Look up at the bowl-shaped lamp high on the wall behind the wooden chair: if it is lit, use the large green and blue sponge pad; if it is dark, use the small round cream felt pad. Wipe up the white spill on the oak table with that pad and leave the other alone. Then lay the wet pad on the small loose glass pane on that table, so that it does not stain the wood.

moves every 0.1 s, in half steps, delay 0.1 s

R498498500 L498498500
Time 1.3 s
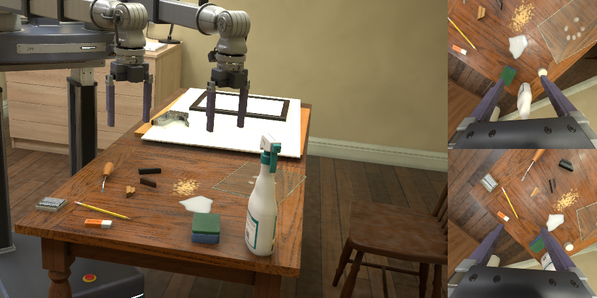C519 R445593543500600500582500558080e426530560 L503593546500600500582500558080e489530567

R500498494498500498500 L506498496496496496500
R501498482492502495500 L515496487487490491500
R502496468487504491500 L527494480481484485500
R501494460485504489500 L535490476477480481500
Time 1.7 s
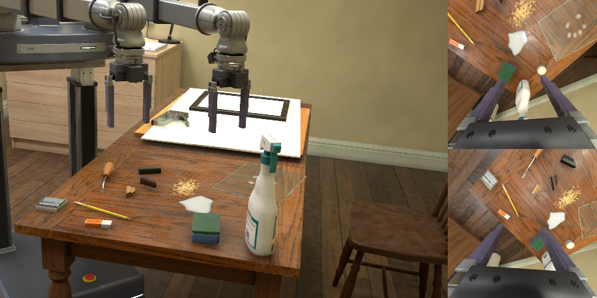C519 R445593540503600495582500557080e425530559 L506593544505600493578500562080e488530569

R501492454483504487500 L543486477477478477500
R501492454481504487500 L547482479474478476500
R501490454481504487500 L549478485476478475500
R501488454481504487500 L554474491476478475500
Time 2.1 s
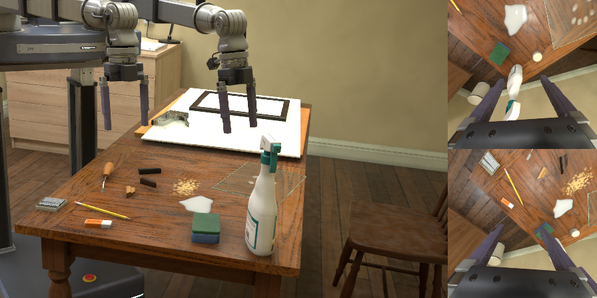C519 R446592531511598484584500555080e421530558 L515590540522595480568500573080e486530573

R501486454481504489500 L556470494478478473500
R499484454481504489500 L556464500478478471500
R497482454481504489500 L555462507480478471500
R495480452481504487500 L557458512480478471500
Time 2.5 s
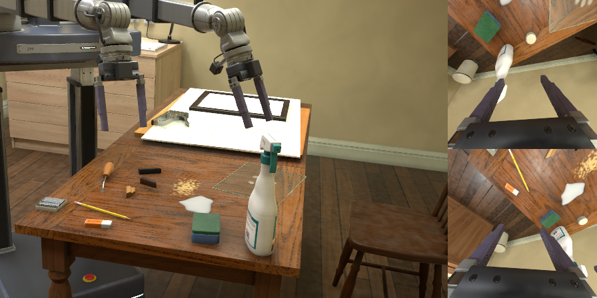C519 R446590521518594471585500552080e417530557 L526584539542586471556500583080e485530578

R495478454481504489500 L555454518482478471500
R495478456481504489500 L556450524484478469500
R495476456479506489500 L554448531484476469500
R493474454479506487500 L552446535486478469500
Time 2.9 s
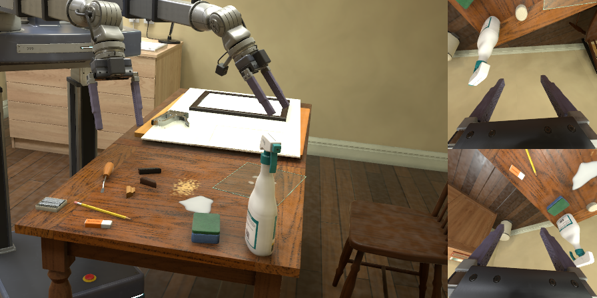C519 R445586512523588459587500550080e413530556 L537576544562572470543500590080e483530582

R493472454479504489500 L549442539488478467500
R491472456481504489500 L545438543488478467500
R491470458481504489500 L541434547490476467500
R489468459481504489500 L540432554490476467500
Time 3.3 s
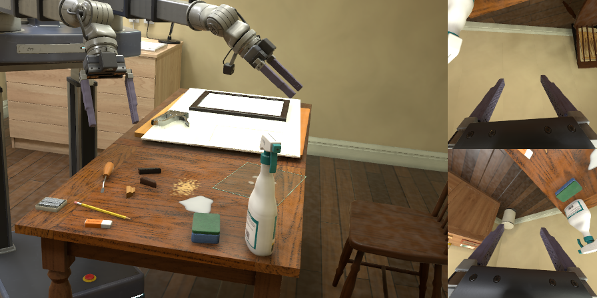C519 R444581503528580447588500547080e409531555 L547565552580554476528500596080e481531587

R487466459481504489500 L534432558492478466500
R487466459481504491500 L530430562494478466500
R487464461479504491500 L524426565496478466500
R487462461479504491500 L520424567496476466500
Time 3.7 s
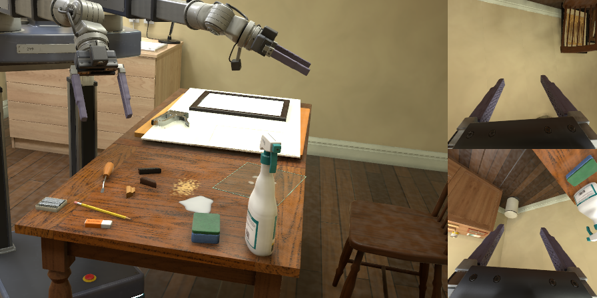C519 R442575495532571437589500545080e406531554 L553552563593534487514500599080e479531591

R486464465481504491500 L514432563498478468500
R486470471485504491500 L509442554498482474500
R491478483490502495500 L504458538499488482500
R495488492
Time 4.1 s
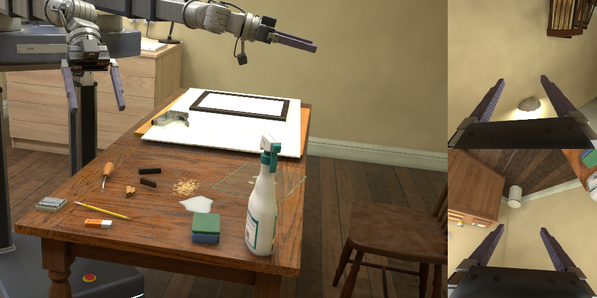C519 R439570489534562429590500543080e402531553 L555541574599517498502500600080e478531595

hold
hold
L498496500
hold
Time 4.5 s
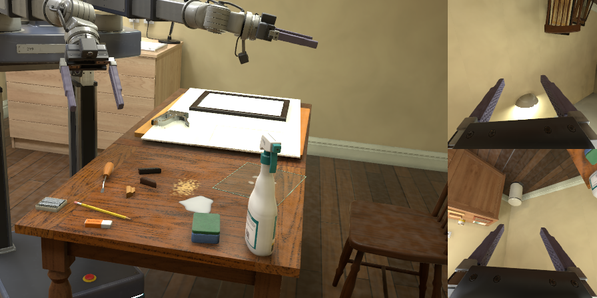C519 R439569489534562429590500543080e402531553 L555541574599516499501500600080e478531595

hold
hold
L500496502500500500500
hold
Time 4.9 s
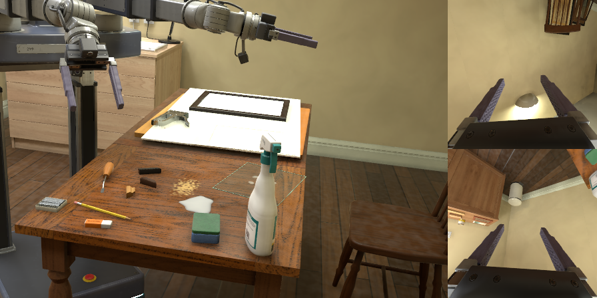C519 R439569489534562429590500543080e402531553 L555541574599516499501500600080e478531595

hold
L498500496500502502500
L497506478500510504500
L493514456501520508500
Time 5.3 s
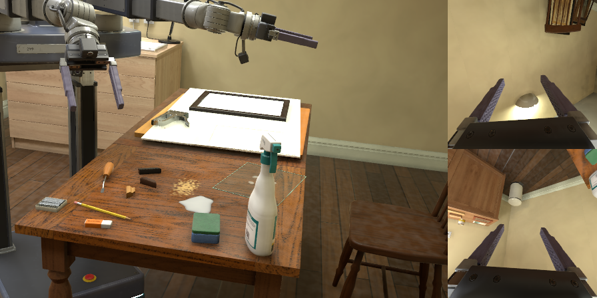C519 R439569489534562429590500543080e402531553 L555541573599517497503500600080e478531595

L490524437501530512500
L483528427503534514500
L477530423503536516500
L471532424505538516500
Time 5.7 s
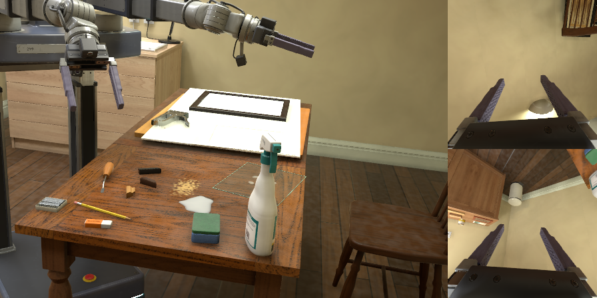C519 R439569489534562429590500543080e402531553 L552546559594525477524500597080e478531594

L467532426505540516500
L461530430505538516500
L458530435507538516500
L452530437507538514500
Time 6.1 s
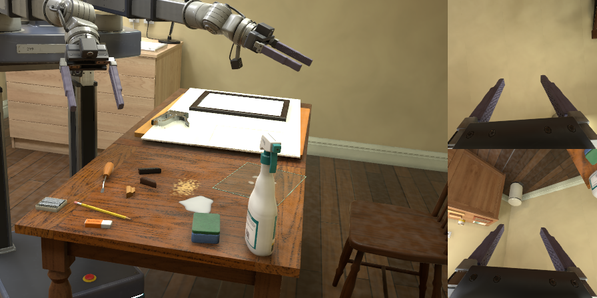C519 R439569489534562429590500543080e402531553 L545553545582535455548500588080e478531593

L448530443509540513500
L445530447509538513500
L443528454511538511500
L439528456511538511500
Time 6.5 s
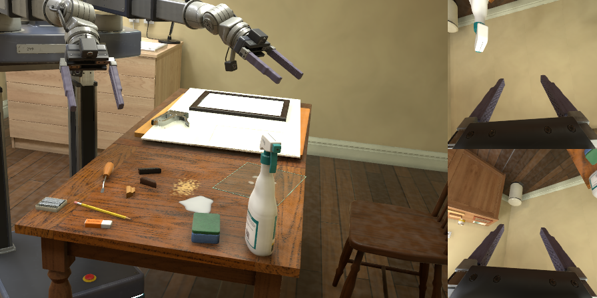C519 R439569489534562429590500543080e402531553 L535559535565545439569500573080e479531593

L437528462513538511500
L436528466513538511500
L434526472513540509500
L432526476513540509500
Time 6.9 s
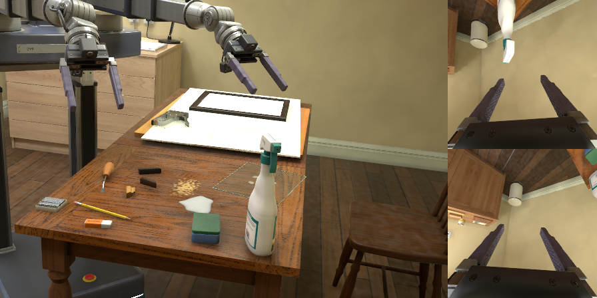C519 R439569489534562429590500543080e402531553 L523565528545554429585500553080e479531592

L433526484514538507500
L433526488514538507500
L434524496514538505500
L436522500514538505500
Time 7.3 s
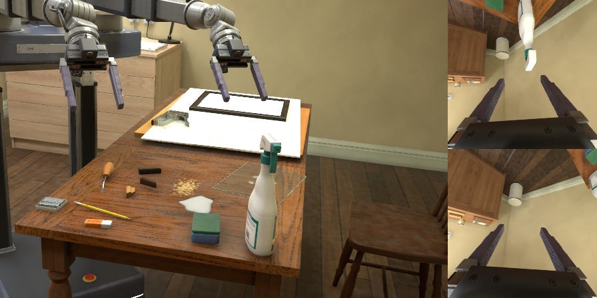C519 R439569489534562429590500543080e402531553 L510570525523563426595500530080e480531591

L436524506514538505500
L441522510516538503500
L449520511514532501500
L461514511510524501500
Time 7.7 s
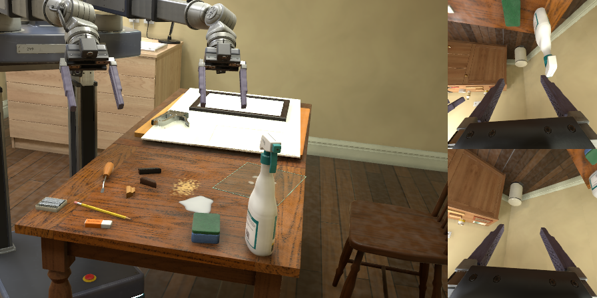C519 R439569489534562429590500543080e402531553 L498575526504570429600499506080e480531591

L476508508506514502500
hold
hold
hold
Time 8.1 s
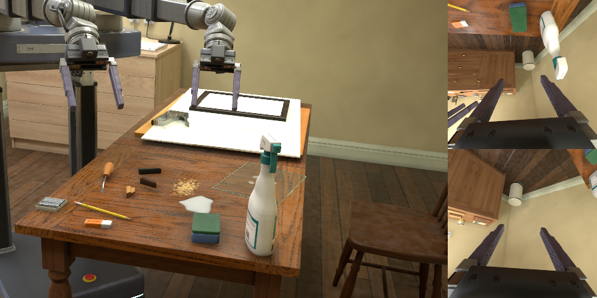C519 R439569489534562429590500543080e402531553 L495576527500572431600500499080e480531590

hold
hold
hold
hold
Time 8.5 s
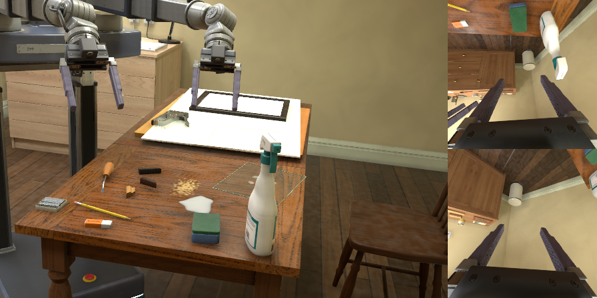C519 R439569489534562429590500543080e402531553 L495576527500572431600500500080e480531590

L498500502
R498506502e500508500 L498506502e500508500
R498516502e500518500 L498516502e500518500
R500528500e500530500 L500528500e502530500
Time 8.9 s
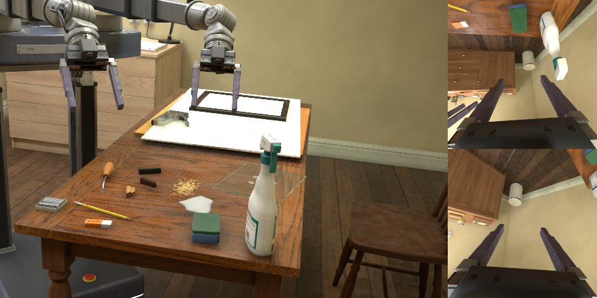C519 R439571489534562429590500543080e402532553 L495577527500572431600500500080e480532591

R500536500e500540500 L500538500e502540500
R500546500e502546498 L500546500e502546498
R498554502e502548498 L498554502e502548496
R498560502e504550494 L498560502e502550494
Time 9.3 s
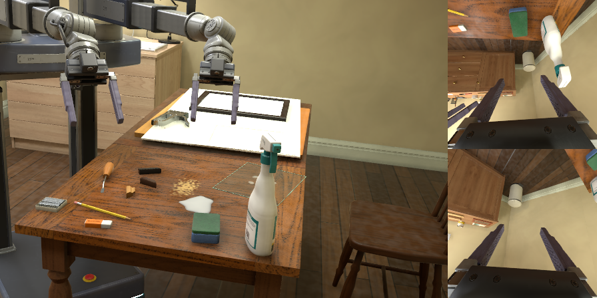C519 R439580489534562429590500543080e402541553 L495586527500572431600500500080e480541590

R498558500e502550496 L498560500e502550494
R500554500e502548498 L500554500e502548496
R500554500e502548498 L500554502e502548498
R500552502e500550500 L500554502e502550500
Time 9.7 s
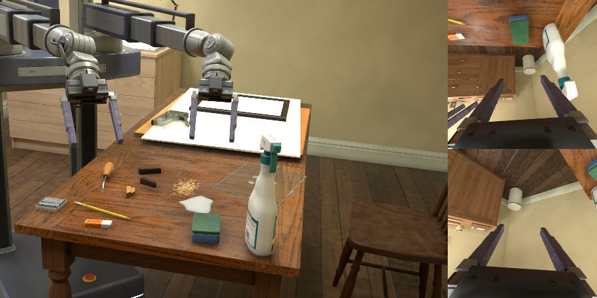C519 R439590489533563430590500543080e403551552 L495597527500573432600500500080e480551590

R498552502e500548500 L500554500e502548498
R498552502e500548500 L500552500e502548498
R498552502e500550500 L498552502e500550500
R500552500e500548500 L498552502e500548500
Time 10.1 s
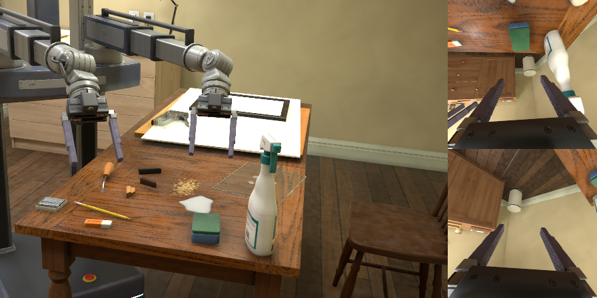C519 R439600489533563430590500543080e403561553 L495607527500573432600500500080e480561590

R500554500e502548498 L500556500e502548498
R500554500e502550498 L500556500e502550496
R498552502e500550500 L500554500e502550498
R498552502e500548500 L498554502e500548500
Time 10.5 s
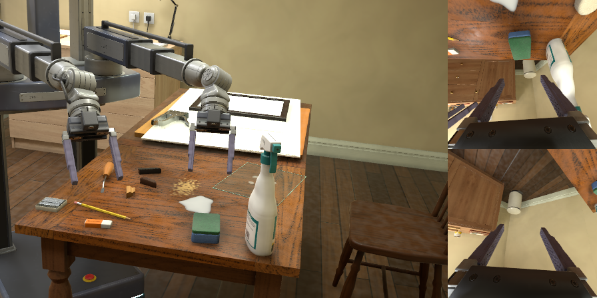C519 R439610489533563430590500543080e403571552 L495617527500573432600500500080e480571590

R498554502e500550500 L498554502e500550500
R500552500e502548498 L498552502e500548500
R500552500e500548500 L500552500e502548500
R500552500e500550500 L500554500e502550498
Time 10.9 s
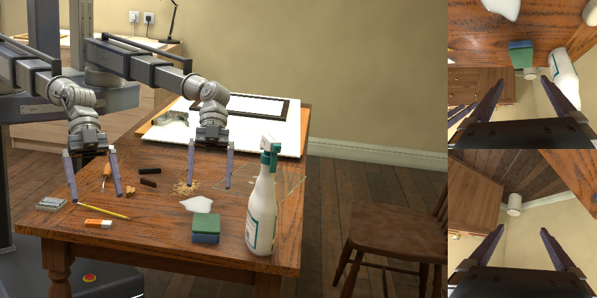C519 R439620489533563430590500543080e403581552 L495627527500573432600500500080e480581590

R500552500e500548500 L500552500e502548498
R498546502e498548502 L498548502e500548502
R498538502e496548506 L500540502e500548506
R498526502e498534504 L500528502e500534504
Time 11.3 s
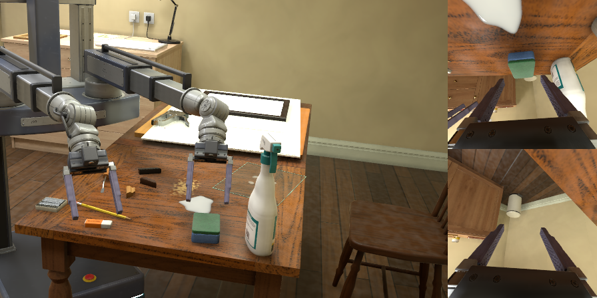C519 R439629489534562429590500543080e402591553 L495636528500572431600500500080e480591590

R500514500e500518500 L500514500e502518500
hold
hold
hold
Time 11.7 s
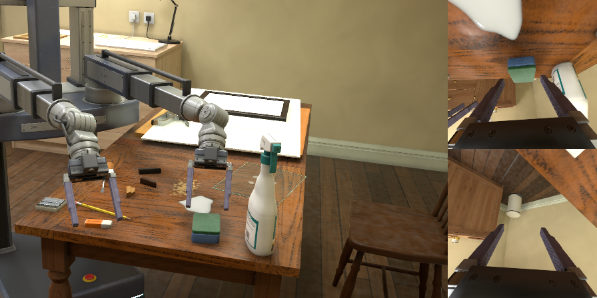C519 R439632489534561429590500543080e402593553 L495638527500572430600500500080e480593591

L499510486508500499500
L500522470516500499500
L499534458524500500500
L500538462530500500500
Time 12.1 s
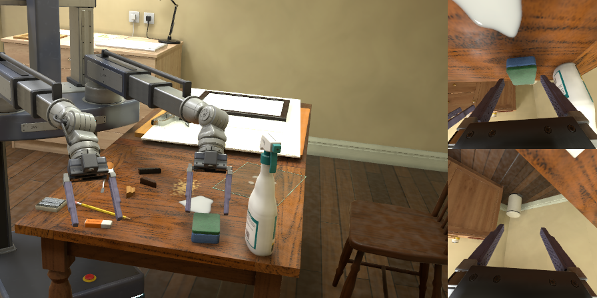C519 R439632489534561429590500543080e402593553 L495642523500578437600500499080e481593582

L500534474528500500500
L499526484524500500500
L500514494514500499500
L500504498506500500500
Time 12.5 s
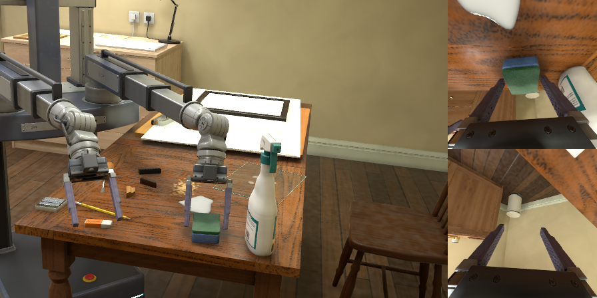C519 R439632489534562429590500543080e402593553 L496648518500587451600500499080e482593570

hold
hold
L498498502500500500469
hold
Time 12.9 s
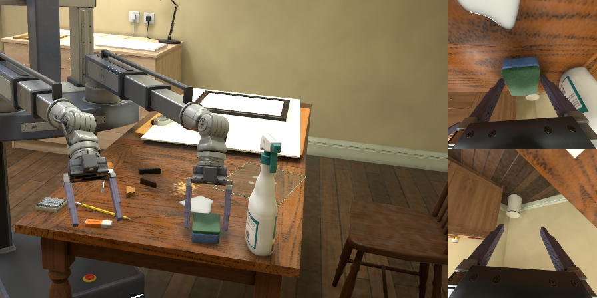C519 R439632489534561429590500543080e402593553 L495648519500587451600500500080e482593570

hold
hold
hold
hold
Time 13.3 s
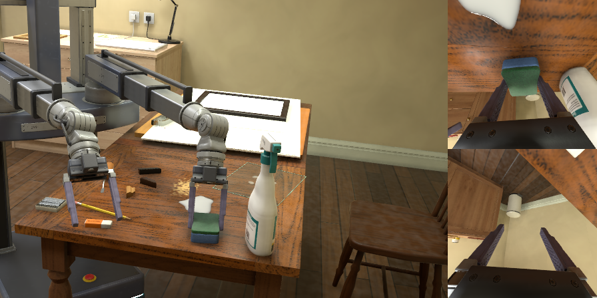C519 R439632489534561429590500543080e402593553 L495648519500587451600500500052e482593570

L500498500
hold
hold
L500498500500500500497
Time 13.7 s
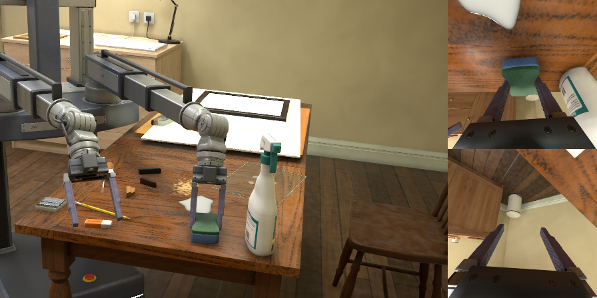C519 R439632489534561429590500543080e402593553 L495648519500587451600500500051e482593570

hold
hold
hold
hold
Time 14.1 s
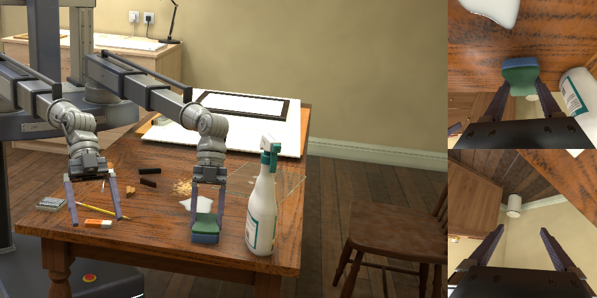C519 R439632489534561429590500543080e402593553 L495648519499587452600500500050e482593570

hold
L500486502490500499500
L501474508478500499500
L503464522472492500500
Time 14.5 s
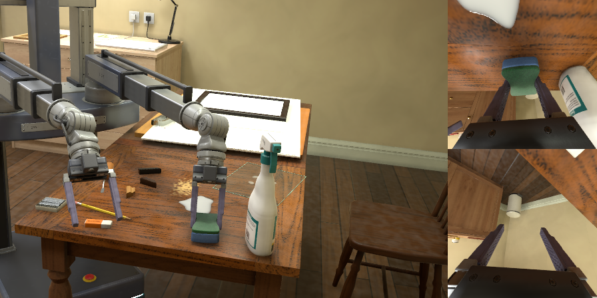C519 R439632489534562429590500543080e402593553 L496646519500584446600500500050e481593573

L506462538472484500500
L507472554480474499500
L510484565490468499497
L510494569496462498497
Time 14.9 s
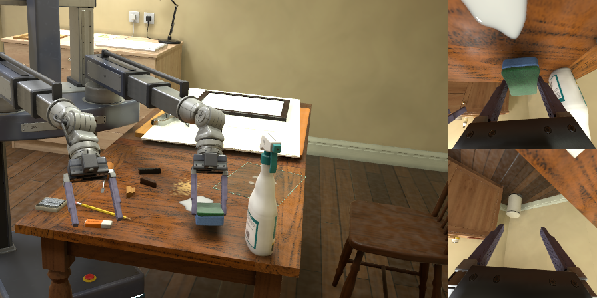C519 R439632489534561429590500543080e402593553 L497641528509576436599500515062e477593588

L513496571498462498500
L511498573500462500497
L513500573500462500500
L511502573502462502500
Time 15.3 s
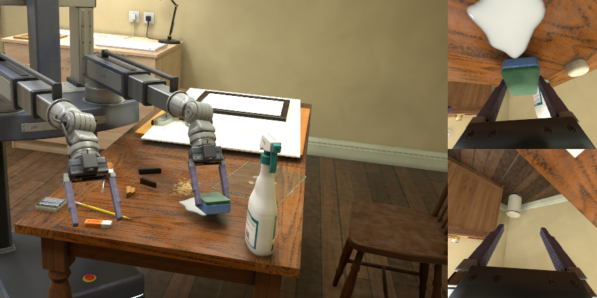C519 R439632489534561429590500543080e402593553 L500641542525576440592500540064e469593600

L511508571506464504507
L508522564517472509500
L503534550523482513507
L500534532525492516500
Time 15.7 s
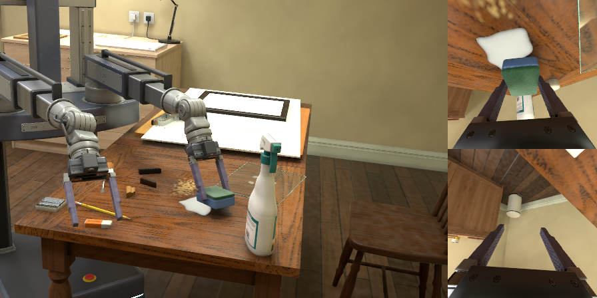C519 R439632489534561429590500543080e402593553 L501645555532582453582500557062e466593604

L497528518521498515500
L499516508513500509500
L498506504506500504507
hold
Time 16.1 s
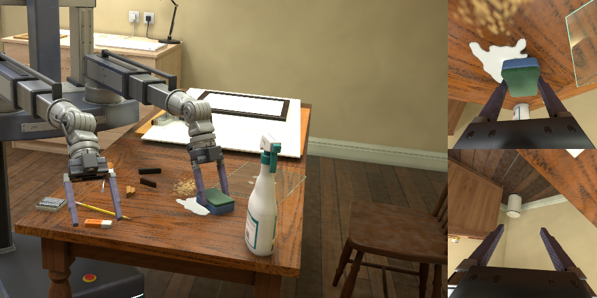C519 R439631489534561429590500543080e402593553 L501648557527588462582500558059e469593601

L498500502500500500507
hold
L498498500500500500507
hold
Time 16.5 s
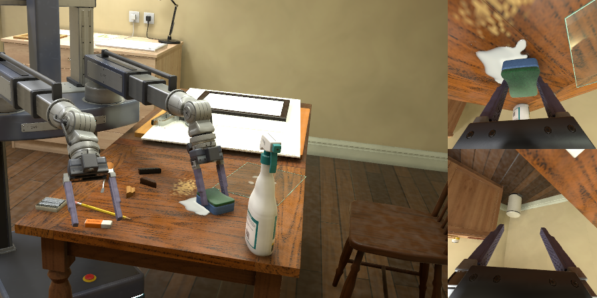C519 R439631489534561429590500543080e402593553 L501648557527588462582500558056e469593601

L500498500500500500507
hold
L500498502500500500507
L496498500
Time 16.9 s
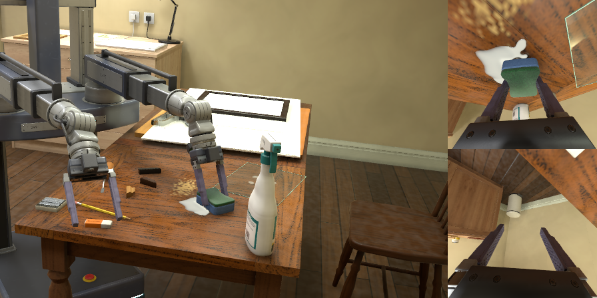C519 R439631489534561429590500543080e402593553 L501648557527588462581500558054e469593601

L483500489500500500507
L467500478
L452498467500502500507
L443498462
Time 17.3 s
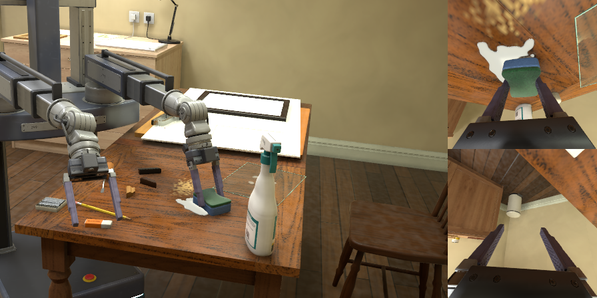C519 R439631489534561429590500543080e402593553 L496648554527589462581500558052e465593598

L444498464500502500507
L448498473
L454498495
L459498517
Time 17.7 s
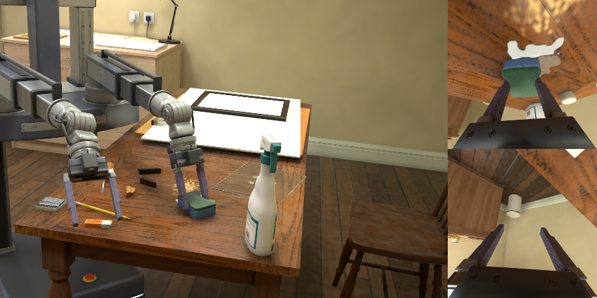C519 R439632489534561429590500543080e402593553 L487648549527589462582499558051e457593594

L468498532
L480498539
L505500540
L527500540
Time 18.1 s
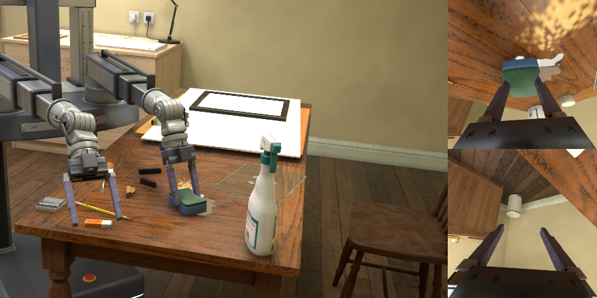C519 R439631489534561429590500543080e402593553 L483648556527588462582500558051e454593601

L545500541
L553498543
L550498537
L540498529
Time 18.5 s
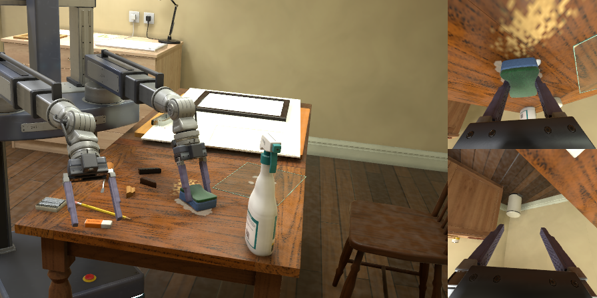C519 R439631489534561429590500543080e402593553 L492648563526589462582500557051e461593607

L523498517
L511498509
hold
hold
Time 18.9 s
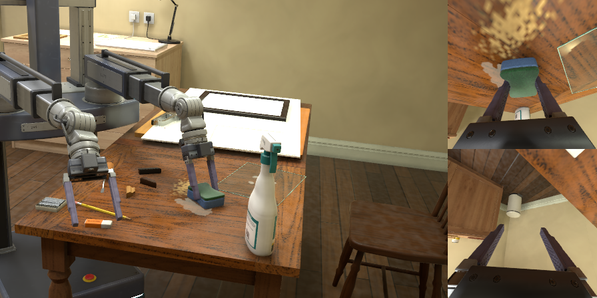C519 R439631489534561429590500543080e402593553 L495648565527589462582500558051e463593609

hold
L506486502492500493500
L510472503481500485500
L521458511473500480500
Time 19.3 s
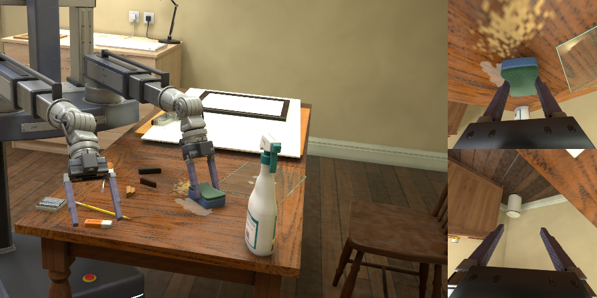C519 R439632489534561429590500543080e402593553 L496646565530585457582500558051e462593612

L531450522469500478507
L551458543475500484500
L570472566485500489500
L583488579
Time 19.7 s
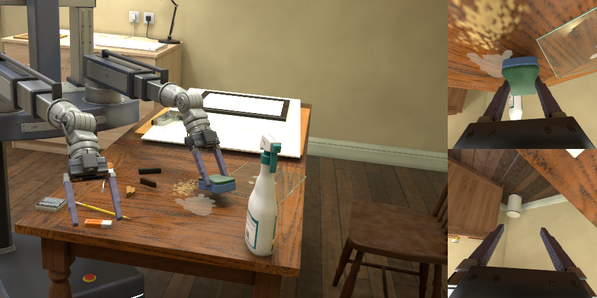C519 R439631489534561429590500543080e402593553 L506639573539574445582500558051e464593626

L584496583
L584498585
L586498587500498500507
L582504583502500502500
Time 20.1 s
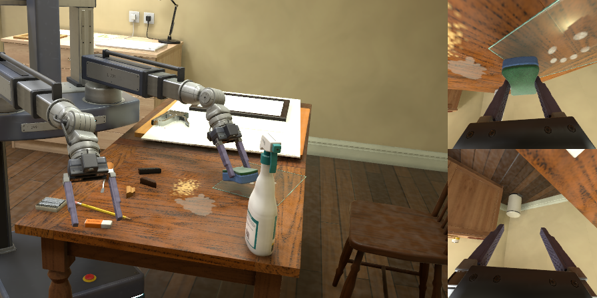C519 R439631489534561429590500543080e402593553 L522639589539573444582500558049e477593639

L573512575506500506500
L554526559517500511500
L535538542525498516500
L518540527527498516500
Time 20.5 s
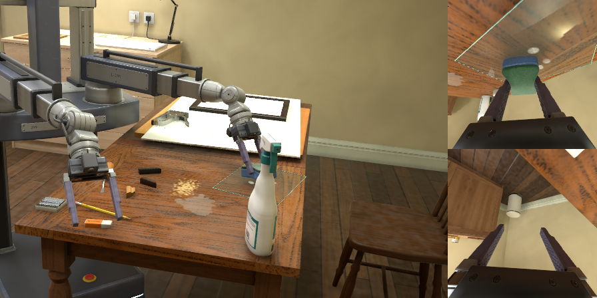C519 R439631489534561429590500543080e402593553 L534643602534580451582500558049e491593644

L507530516523500515500
L501516508513500509500
hold
hold
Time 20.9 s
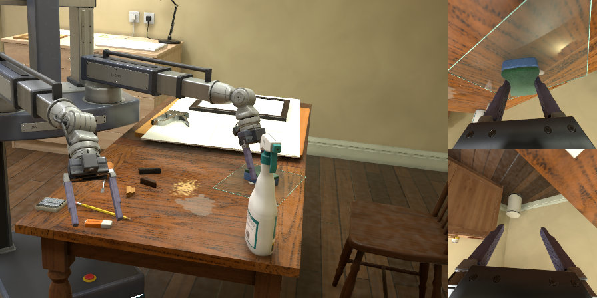C519 R439631489534561429590500543080e402593553 L535647604528587460582500558049e496593641

L500500502
hold
L500500500500500500531
hold
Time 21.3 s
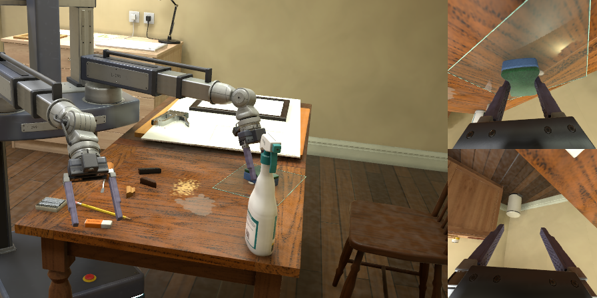C519 R439631489534561429590500543080e402593553 L535648604528587460582500558049e496593641

hold
hold
hold
hold
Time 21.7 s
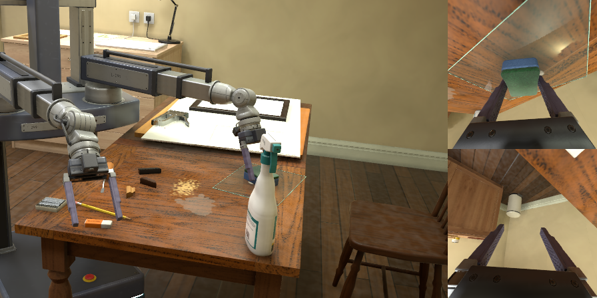C519 R439632489534561429590500543080e402593553 L535648604528587460582500558072e496593641

L498498500
hold
L496492504496500496500
L491482511487500491500
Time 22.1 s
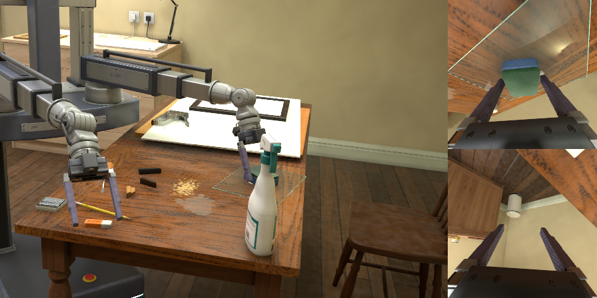C519 R439632489534561429590500543080e402593553 L535647604528587459582500558080e495593642

L482468525479500485500
L472456538473500480500
L463450550471500478500
L456446561471500478500
